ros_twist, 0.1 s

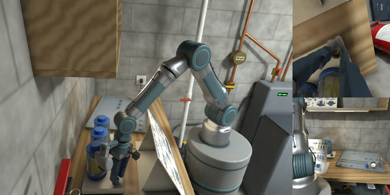R 372 502 67, 4 22 -97, 19 95 23, 22. Base. Camera 51 1014 720, 34 -84 -42, -91 -40 7

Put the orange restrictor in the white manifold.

twist: {linear: {x: 0.012, y: -0.035, z: 0.091}, angular: {x: 0.05, y: -0.09, z: 0.18}}
gripper: {position: 0.022}
cmd_vel: {linear: {x: 0.000, y: 0.000}, angular: {z: 0.00}}
